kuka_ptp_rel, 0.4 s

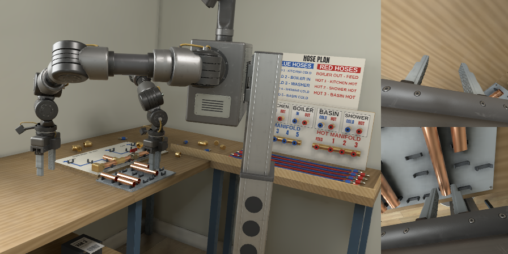R joints 85 -1 -122 124 -66 -22 51, 302 -70 36, 0 0 -100, -33 -94 0, 25. L joints 92 29 -115 81 -66 5 -36, 580 278 92, 0 0 -100, 2 -100 0, 60. Torso joints 777. Base. Camera -145 1444 542, 20 -96 -20, -97 -21 7

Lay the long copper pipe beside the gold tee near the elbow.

R: PTP_REL {A1 -1.90, A2 0.13, A3 -0.90, A4 -1.92, A5 0.56, A6 -1.26, A7 -1.84}
L: PTP_REL {A1 -0.02, A2 0.00, A3 -0.01, A4 -0.07, A5 0.02, A6 0.03, A7 -0.06}
